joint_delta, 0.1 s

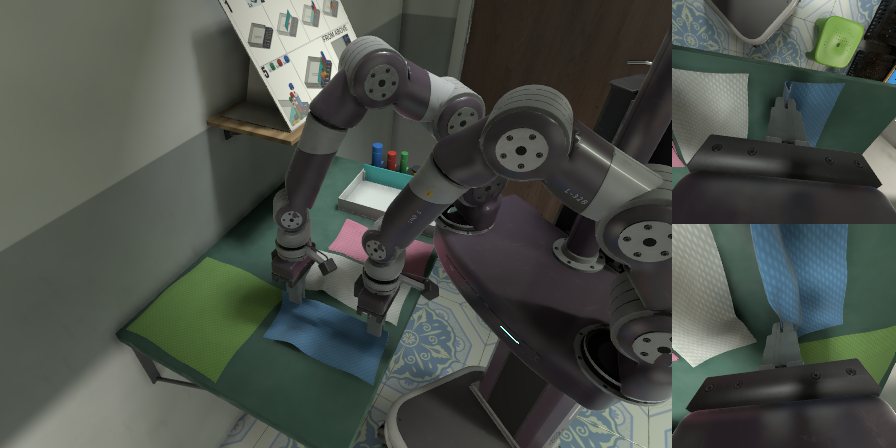R joints 8 29 19 107 9 23 34, 433 -231 44, 5 5 -100, 77 63 7, 2. L joints -50 27 25 100 -8 28 6, 316 -90 46, 5 4 -100, 77 63 7, 2. Torso joints 658. Base. Camera 565 320 704, -29 -71 -64, -92 39 -1

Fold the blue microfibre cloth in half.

R515498517513518469466498 L478512507493486491535498 B500500500
